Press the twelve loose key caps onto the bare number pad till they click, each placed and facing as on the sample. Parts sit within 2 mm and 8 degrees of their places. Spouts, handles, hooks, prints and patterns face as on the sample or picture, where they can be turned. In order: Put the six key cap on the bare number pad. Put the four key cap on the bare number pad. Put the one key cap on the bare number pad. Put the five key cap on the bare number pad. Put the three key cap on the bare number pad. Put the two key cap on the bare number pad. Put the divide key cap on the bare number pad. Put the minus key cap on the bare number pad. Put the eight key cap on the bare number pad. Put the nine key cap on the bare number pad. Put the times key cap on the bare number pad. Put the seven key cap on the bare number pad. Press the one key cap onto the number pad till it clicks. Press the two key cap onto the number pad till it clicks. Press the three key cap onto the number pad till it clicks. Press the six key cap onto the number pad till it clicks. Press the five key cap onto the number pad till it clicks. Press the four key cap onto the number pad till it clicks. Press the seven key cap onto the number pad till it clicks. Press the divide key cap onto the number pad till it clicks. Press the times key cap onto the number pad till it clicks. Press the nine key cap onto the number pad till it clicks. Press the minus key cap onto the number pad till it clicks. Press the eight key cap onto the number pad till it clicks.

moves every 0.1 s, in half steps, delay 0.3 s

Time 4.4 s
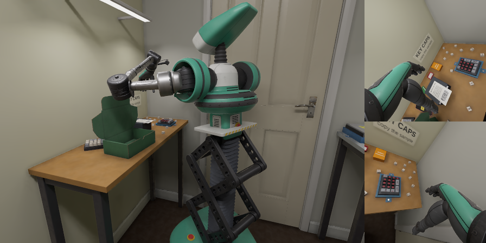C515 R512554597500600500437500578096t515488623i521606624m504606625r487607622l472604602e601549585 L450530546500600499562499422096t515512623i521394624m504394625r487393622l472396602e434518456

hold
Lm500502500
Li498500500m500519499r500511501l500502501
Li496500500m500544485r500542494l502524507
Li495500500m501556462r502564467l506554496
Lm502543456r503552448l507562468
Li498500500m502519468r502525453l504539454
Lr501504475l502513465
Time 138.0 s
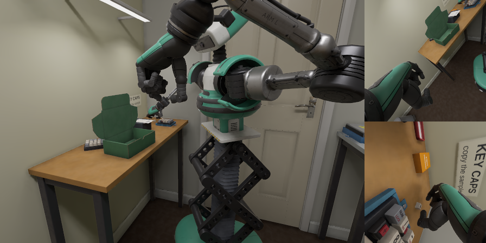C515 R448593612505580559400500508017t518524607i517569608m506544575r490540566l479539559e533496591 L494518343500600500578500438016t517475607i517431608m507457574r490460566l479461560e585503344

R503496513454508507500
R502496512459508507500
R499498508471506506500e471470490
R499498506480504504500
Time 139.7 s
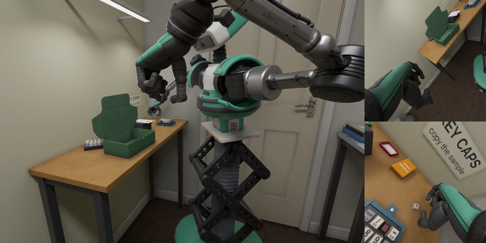C515 R448589615502600508401501515017t518524607i517569608m506544575r490540566l479539559e534489589 L494518343500600500578500438016t517475607i517431608m507457574r490460566l479461560e585503344

R498510501493478501500
R497508500496484501500
hold
hold
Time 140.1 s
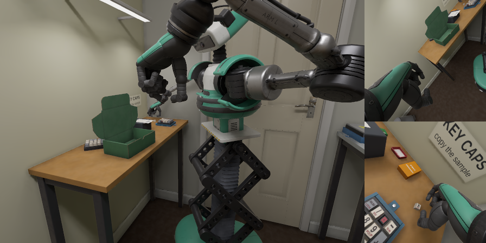C515 R448592615500600501400500498017t518524607i517569608m506544575r490540566l479539559e539501591 L494518343500600500578500438016t517475607i517431608m507457574r490460566l479461560e585503344

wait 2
R502508496
R501516492500498500500t500503500i501497500
R501524492t500505500i501495500
R499526496
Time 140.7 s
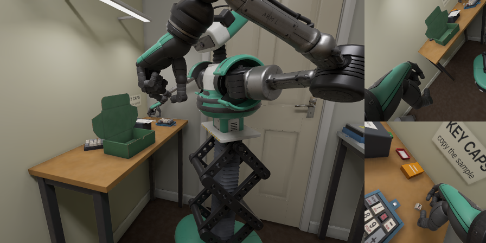C515 R447592615500600500400500495017t518524607i517569608m506544575r490540566l479539559e539502592 L494518343500600500578500438016t517475607i517431608m507457574r490460566l479461560e585503344

R500522497t500503500i500495500
R500514500t500502500i500495500
Ri500495500
Rt500502500i501495500
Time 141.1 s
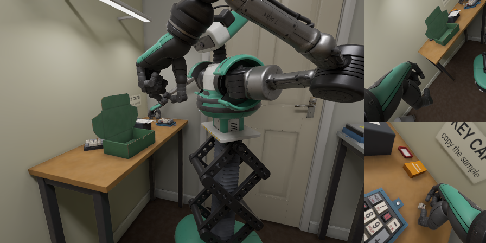C515 R448597613500600500400500494010t518529607i518565608m506544575r490540566l479539559e537504592 L494518343500600500578500438016t517475607i517431608m507457574r490460566l479461560e585503344

Rt500503500i501495500
Rt500504500i501495500
Ri500497500
Rt500501498i500498498m500500499
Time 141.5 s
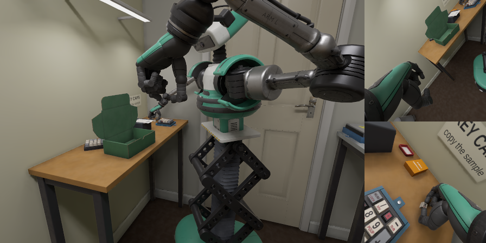C515 R448598613500600500400500494005t518531607i518559608m507544575r490540566l479539559e537505592 L494518343500600500578500438016t517475607i517431608m507457574r490460566l479461560e585503344

Rt501504497i501496497m500500497r500500497l500500498
R500498500t501506496i501494496
R499482498m500500497r500500497l500500497
R498464494500502500500t500506497i501492496m500500497r500500497
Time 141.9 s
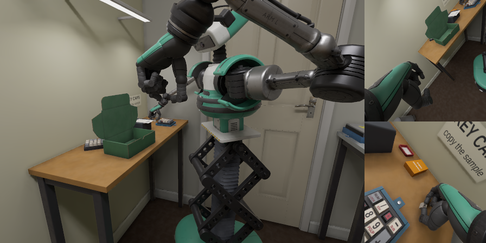C515 R448598613500600500400500494004t517532607i518558608m507544574r490540566l479539559e537505592 L494518343500600500578500438016t517475607i517431608m507457574r490460566l479461560e585503344

R492436481500508500500m500500497r500500497l501501498
R481420461499514498500m500500497r500500497l501501498
R465428433499520498500
R452452410500520500500m500500497r500500497l500500498
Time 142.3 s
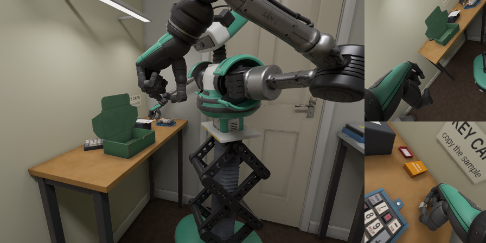C515 R447594613500600500400500495004t518532607i518558608m507544570r490540562l479540556e539501591 L494518343500600500578500438016t517475607i517431608m507457574r490460566l479461560e585503344

R460478401500518500500
R478492407497518500500m500500497r500501497l500500498e462448482
R499500418497518500500e490476490
R545500466498520501500m500500497l500501498
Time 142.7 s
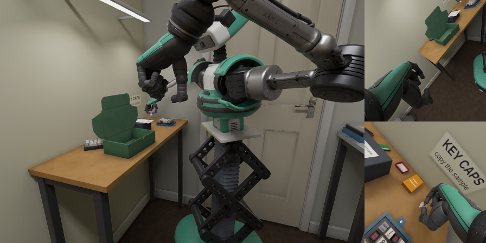C515 R440581599500600501400500507004t518532607i518558608m507544567r490540559l479540554e533486588 L494518343500600500578500438016t517475607i517431608m507457574r490460566l479461560e585503344

R592500520500522503500
R614506554500522500500m500501498r499501499
R607516554500520500500
R576528541500514500500
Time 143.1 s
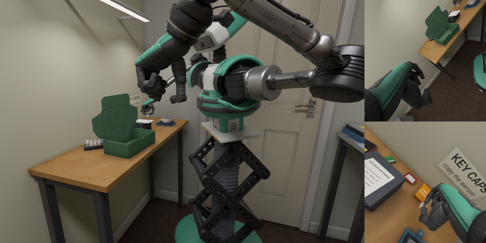C515 R444581587500600500402500520004t518532607i518558608m507544564r490541557l479541552e537480585 L494518343500600500578500438016t517475607i517431608m507457574r490460566l479461560e585503344

R544532526500510500500t499506496r500502499
R520526512499506498500
hold
hold
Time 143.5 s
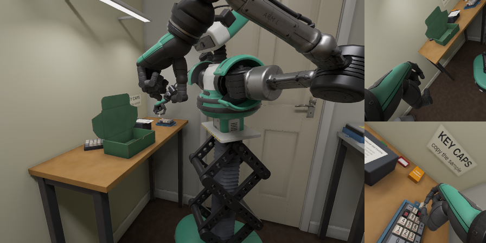C515 R463584596499600500405499531004t518532607i518558608m507545562r490542556l478541551e549481584 L494518343500600500578500438016t517475607i517431608m507457574r490460566l479461560e585503344

hold
R499502498502496499500
R497508500502494499500
R497512500500494500500
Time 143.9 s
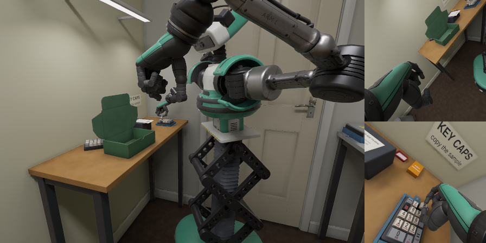C515 R464587597500600500406500533004t518532607i518558608m507545562r490543555l478541551e550482584 L494518343500600500578500438016t517475607i517431608m507457574r490460566l479461560e585503344

R498514501
R500514503
R500512500
R500508500
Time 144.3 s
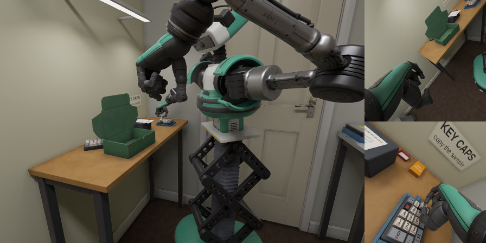C515 R464589597500600500405500530004t518532607i518558608m507545562r490543555l478541551e548483585 L494518343500600500578500438016t517475607i517431608m507457574r490460566l479461560e585503344

R500504500t500505497i501494497
Rt500502499i500498499
Rt500499500i500501500
Rt500498500
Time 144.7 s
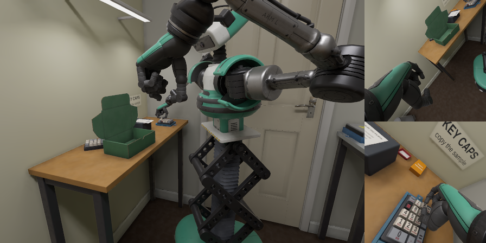C515 R464591597500600500405500530004t518532607i518558608m507545562r490543555l478541551e549485586 L494518343500600500578500438016t517475607i517431608m507457574r490460566l479461560e585503344

Rt500497500i500502500
Rt500496500i499506500m500499502r500499502l500499502
Rt500499500m500499507r500498504l500499503
Rm500499508r500496505
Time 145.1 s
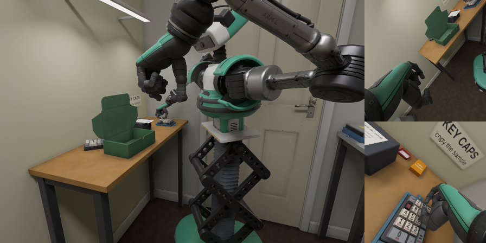C515 R464591597500600500405500530006t518531607i518559608m507545562r490543555l478541551e549485586 L494518343500600500578500438016t517475607i517431608m507457574r490460566l479461560e585503344

Rt500501499m500499507r500498506l501499505
Rm500500505r500499504
Rm500500504l500500503
Ri500499499r500500502l500500502
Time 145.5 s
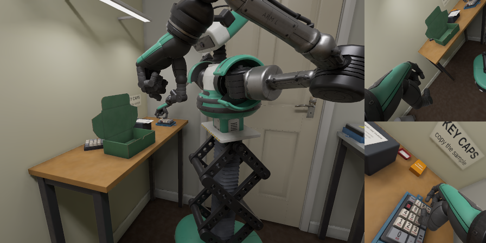C515 R464591597500600500405500530009t518529607i517564608m507544570r490540561l478540555e549485586 L494518343500600500578500438016t517475607i517431608m507457574r490460566l479461560e585503344

Rr500500502l500500502
Rr500500502
R500494500t499495500i499505500r500500502
R500482500
R502458499
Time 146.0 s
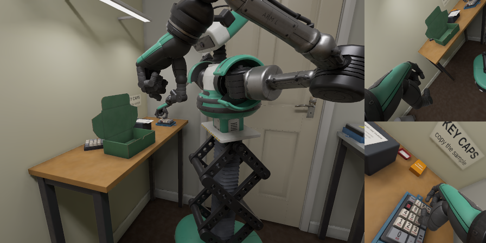C515 R464591597500600500405500530009t518530606i518564608m507543574r490540565l478540559e549485586 L494518343500600500578500438016t517475607i517431608m507457574r490460566l479461560e585503344

R502428499l500499500
R500420500
R499438498
R499466498
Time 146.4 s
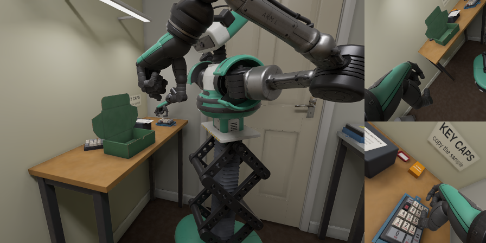C515 R464583597500600500405500530016t517525606i517569608m507544574r490540566l478539559e548476582 L494518343500600500578500438016t517475607i517431608m507457574r490460566l479461560e585503344

R499486498
hold
hold
R501500502
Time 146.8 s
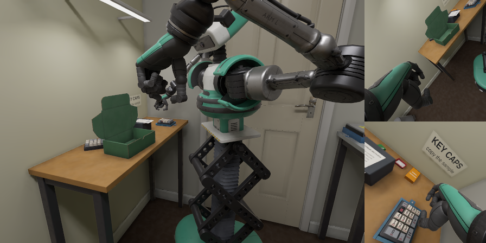C515 R464574597500600500405500530016t517525606i517569608m507544574r490540566l478539559e542464575 L494518343500600500578500438016t517475607i517431608m507457574r490460566l479461560e585503344

hold
hold
B496504506
B490511517
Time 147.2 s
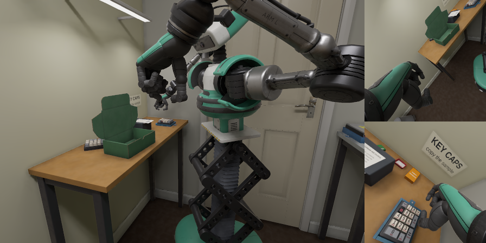C515 R464574597500600500405500530016t517525606i517569608m507544574r490540566l478539559e542464575 L494518343500600500578500438016t517475607i517431608m507457574r490460566l479461560e585503344

B481520529
B475527538
B470531545
B468533549
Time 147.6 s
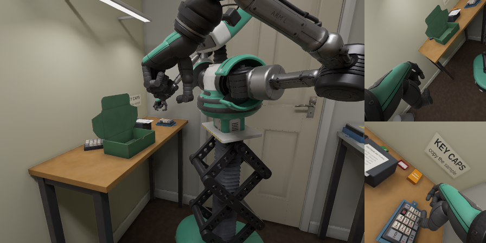C515 R462575591500600499404501526016t517525606i517569608m507544574r490540566l478539559e541464571 L502518339500600499581499441016t517475607i517431608m507457574r490460566l479461560e594503342

B469532548
B472529543
B477524536
B483517526
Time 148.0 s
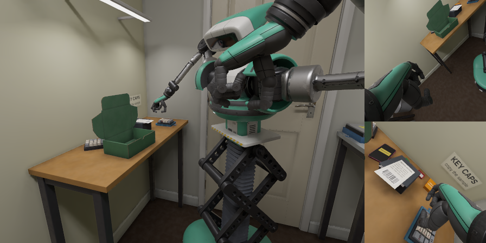C515 R463574567500600500401500514016t517525606i517569608m507544574r490540566l478539559e543464559 L536518322500600500588500452016t517475607i517431608m507457574r490460566l479461560e625503338

B492509514
hold
hold
hold
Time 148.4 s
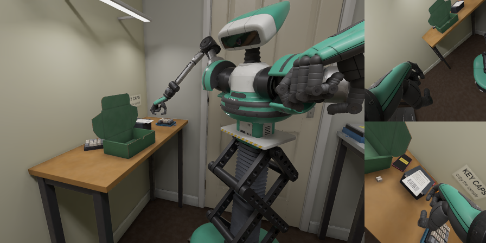C515 R464573554500600500400500506016t517525606i517569608m507544574r490540566l478539559e545464552 L557518315499600500591501459016t517475607i517431608m507457574r490460566l479461560e643503339

hold
hold
hold
hold
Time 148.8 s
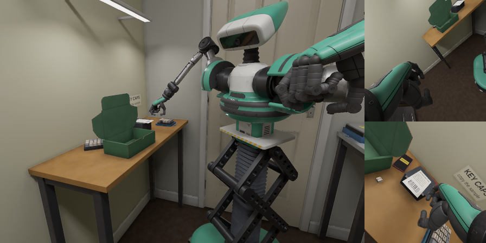C515 R462575555500600500400500506016t517525606i517569608m507544574r490540566l478539559e544464552 L554518316500600500591500459016t517475607i517431608m507457574r490460566l479461560e643503339

hold
hold
hold
R496498483497506500500
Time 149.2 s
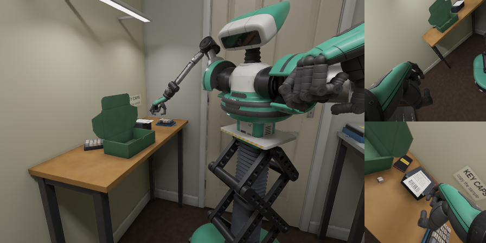C515 R463574554500600500400500506016t517525606i517569608m507544574r490540566l478539559e544464552 L555518315500600500591500459016t517475607i517431608m507457574r490460566l479461560e643503339

R490500459496516501500
R477502425491528502500
R467502397487540503500e508592553
R460510375485548504500
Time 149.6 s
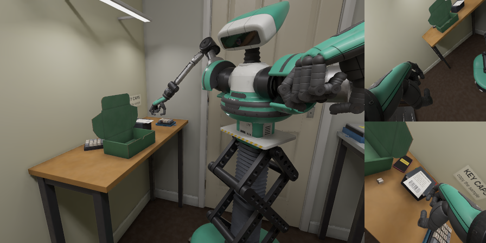C515 R462574551500600498401500511016t517525606i517569608m507544574r490540566l478539559e548468555 L555518315500600500591500459016t517475607i517431608m507457574r490460566l479461560e643503339

R458524367484554506500
R463554386485554507500
R474580418488548507500
R487582456491538508500
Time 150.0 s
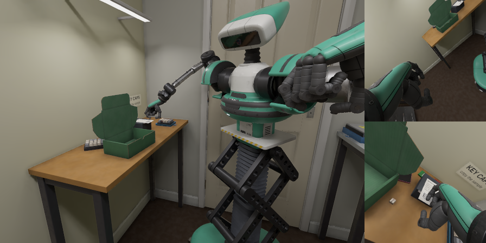C515 R455577527495599489408500540016t517525606i517569608m507544574r490540566l478539559e542488565 L555518316500600500591500459016t517475607i517431608m507457574r490460566l479461560e643503339

R498564481494526505500
R503536497497514503500
hold
hold
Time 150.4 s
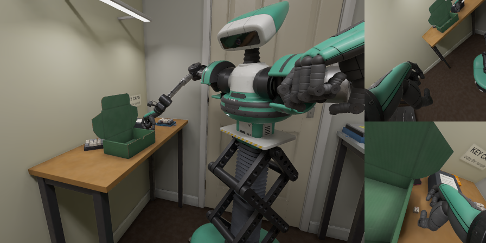C515 R451591516487598485423500563017t517525606i517569608m507544574r490540566l478539559e525503564 L555518316500600500591500459016t517475607i517431608m507457574r490460566l479461560e643503339

hold
hold
R498508494
R495516488500498500500
R494522487t500502500i500497499m500500499r500501499
